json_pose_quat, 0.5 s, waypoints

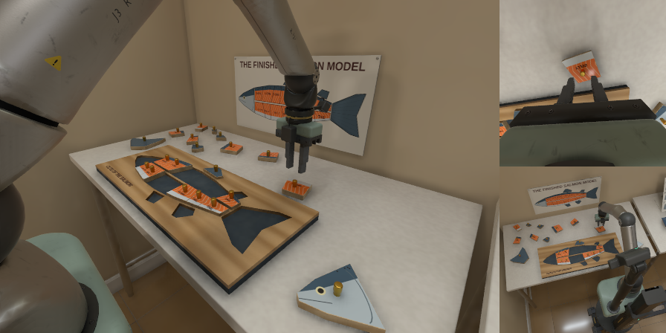R 615 34 900, 0 0 -100, -11 -99 0, 32. Base. Camera 108 -300 1172, 64 64 -42, 70 -71 -2
{"arm": {"position": [0.615, 0.034, 0.900], "rotation": [0.001, -0.999, 0.054, 0.000], "gripper": 0.032}, "base": [0.000, 0.000, 0.000]}

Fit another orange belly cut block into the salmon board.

{"arm": {"position": [0.616, 0.034, 0.851], "rotation": [0.001, -0.999, 0.052, -0.001]}}
